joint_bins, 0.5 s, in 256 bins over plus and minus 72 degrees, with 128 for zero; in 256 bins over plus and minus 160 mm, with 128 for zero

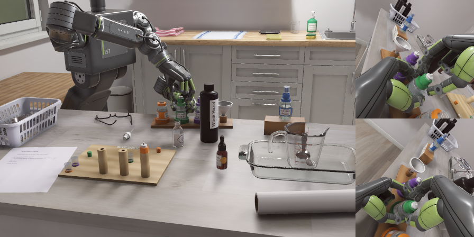R joints 115 40 -123 108 70 -45 60, 526 -133 100, 0 0 -100, 94 33 0, 34, tips 15 22 124, 24 71 125, 7 72 125, -10 41 66, -22 39 60. L joints 38 13 -68 99 -24 -48 146, 526 -130 62, 41 -88 -25, -91 -42 0, 32, tips 15 -23 124, 24 -70 126, 6 -71 125, -10 -43 56, -22 -42 51. Torso joints 422. Base. Camera 1337 -1301 512, -55 77 -32, 82 57 -3

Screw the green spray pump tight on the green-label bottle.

129 127 126 128 128 129 129 68 128 132 128 128 125 128 128 124 128 128 128 128 128 128 128 128 128 128 128 128 128 128 46 128 128 128 128 128 128 128 128 128 128 128 128 128 128 128 128 128 128 128
